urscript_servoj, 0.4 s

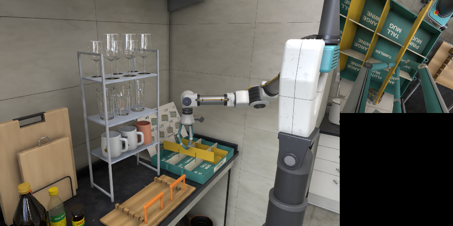R joints 45 32 -55 76 56 -88 -56, 608 -254 116, -5 5 -100, 1 100 5, 0, tips 0 -6 198, 5 4 198, -2 4 199. Torso joints 547. Base. Camera -143 823 746, 60 -74 -31, -77 -63 1
servoj([0.7830, 0.5569, -0.9577, 1.3342, 0.9797, -1.5425, -0.9832])
rq_move(255)
set_thumb([0.000, -0.006, 0.198])
set_index([0.005, 0.004, 0.198])
set_middle([-0.002, 0.004, 0.199])
set_torso([0.547])
set_base([0.000, 0.000, 0.0000])

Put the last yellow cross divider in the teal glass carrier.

servoj([0.7766, 0.5481, -0.9633, 1.3120, 0.9732, -1.5233, -0.9918])
rq_move(165)
set_thumb([0.000, 0.028, 0.181])
set_index([-0.036, -0.020, 0.172])
set_middle([0.038, -0.022, 0.170])
set_base([0.000, 0.000, 0.0001])
